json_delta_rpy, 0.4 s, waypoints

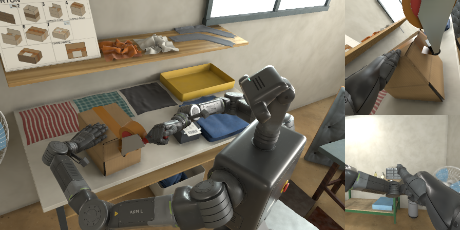R 279 118 1115, -43 75 -50, 43 66 62, 0, tips 67 94 80, 22 41 72, 5 37 68, -12 37 69, -29 51 81. L 597 165 934, 11 -46 -88, -23 85 -47, 29, tips 50 -106 74, 27 -145 95, 4 -153 102, -18 -148 94, -40 -124 84. Base. Camera -155 684 1805, 47 -65 -60, -76 -64 10

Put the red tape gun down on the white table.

{"right": {"position": {"x": -16.3, "y": 24.5, "z": -17.2}, "rotation": {"roll": 1.2, "pitch": -8.9, "yaw": -5.7}, "thumb": {"thumb_x": -1.4, "thumb_y": 1.5, "thumb_z": 0.0}, "index": {"index_x": 0.2, "index_y": 0.4, "index_z": -3.1}, "middle": {"middle_x": 0.0, "middle_y": 3.3, "middle_z": -5.4}, "ring": {"ring_x": 0.4, "ring_y": 2.3, "ring_z": -5.0}, "little": {"little_x": 0.3, "little_y": -0.1, "little_z": -0.6}}, "left": {"position": {"x": -0.5, "y": 0.1, "z": -4.7}, "rotation": {"roll": 0.8, "pitch": -0.1, "yaw": -0.3}, "grip": 0.29, "thumb": {"thumb_x": 0.7, "thumb_y": 0.9, "thumb_z": 1.3}, "index": {"index_x": 0.0, "index_y": -0.1, "index_z": 0.2}, "middle": {"middle_x": 2.0, "middle_y": 4.0, "middle_z": 5.0}, "ring": {"ring_x": 0.0, "ring_y": -0.1, "ring_z": 0.0}, "little": {"little_x": -0.1, "little_y": -0.1, "little_z": 0.2}}, "base": {"forward": -0.1, "left": 0.0, "turn_left": 0.0}}
